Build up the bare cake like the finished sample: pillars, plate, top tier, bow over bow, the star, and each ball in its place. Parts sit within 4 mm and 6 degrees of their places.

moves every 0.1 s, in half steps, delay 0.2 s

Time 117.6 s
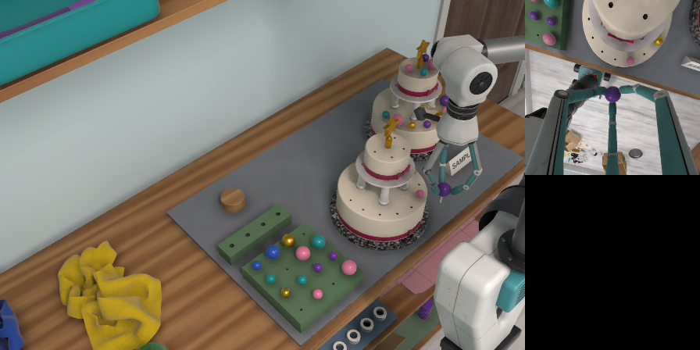C545 R592740468500600494589503545028t500480700i518510699m483510699e672682507

R504506535500518500500
R505508541500532500500
R505508541500542500500
R504506535500548500500
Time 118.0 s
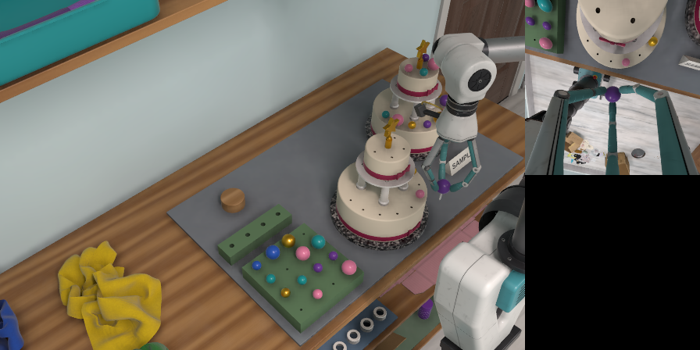C545 R593741473499600494592503538028t500480700i518510699m483510699e675684506

R503504530500552500500
R502504527503552499500
R501504524503552499500
R501504524503552499500
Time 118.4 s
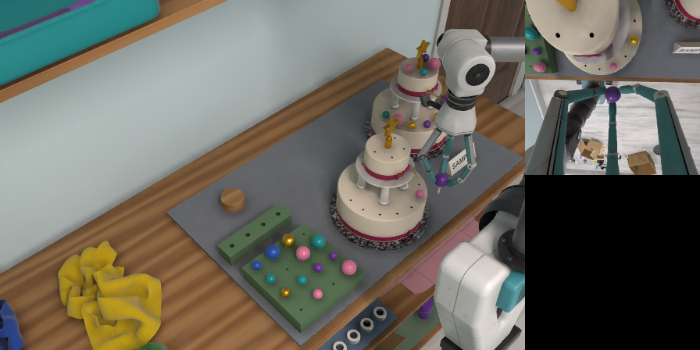C545 R593742478497600494599503511028t500480700i518510699m483510699e679688505

R501504524500552500500
R500504523500552500500e522512488
R500504523500552500500e523506486
R498504522502552501500e520506486
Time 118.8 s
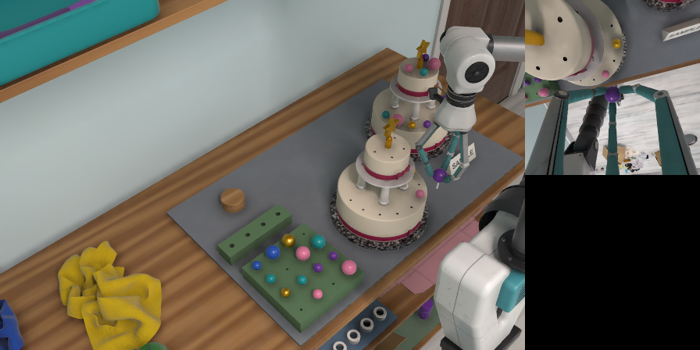C545 R593743483496600495598503483028t500480700i518510699m483510699e681689503

R498504522502550501500
R497506520500550500500
R495506520500550500500
R493506519500552500500
